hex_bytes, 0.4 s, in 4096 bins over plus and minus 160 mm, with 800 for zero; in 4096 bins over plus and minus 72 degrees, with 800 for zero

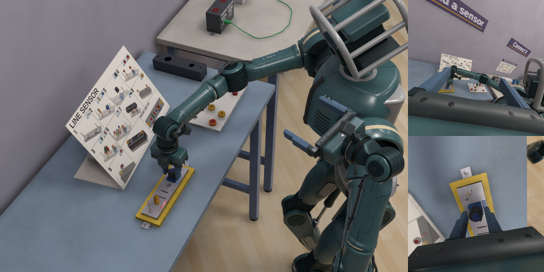R -180 1331 1111, -1 100 1, 88 1 -47, 37. L 187 856 862, -65 7 76, 73 -20 65, 110. Base. Camera 1388, -4 72 69, 100 6 0

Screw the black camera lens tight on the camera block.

8147FB8018027FD6C9AA7800800800800800800000800800800
